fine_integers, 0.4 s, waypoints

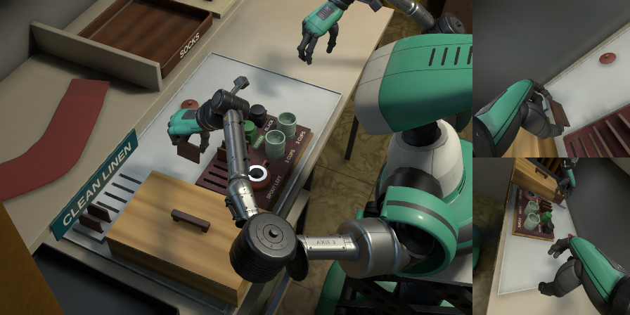R 412 -322 958, 0 0 -100, 58 82 0, 62, tips 15 8 124, 24 85 125, 6 85 125, -10 40 66, -22 39 59. L 619 79 926, 8 -1 -100, -99 8 -8, 38, tips 16 -10 125, 15 -81 125, 6 -45 62, -10 -42 56, -22 -42 51. Base. Camera 202 840 1866, 24 -61 -76, -93 -36 0
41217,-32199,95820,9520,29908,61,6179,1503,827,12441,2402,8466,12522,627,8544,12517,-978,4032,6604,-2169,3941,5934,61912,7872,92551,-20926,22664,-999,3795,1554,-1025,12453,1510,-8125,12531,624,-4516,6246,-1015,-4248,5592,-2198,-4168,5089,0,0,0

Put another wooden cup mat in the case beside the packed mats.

41200,-32214,95821,9519,29904,58,6186,1510,835,12443,2399,8483,12522,621,8472,12517,-979,4036,6619,-2129,3962,5886,53906,5992,91643,-20886,22603,-1202,2282,1650,-3326,12136,1712,-5900,12144,627,-4440,6296,-1062,-4205,5643,-2142,-4130,5110,3,1,0
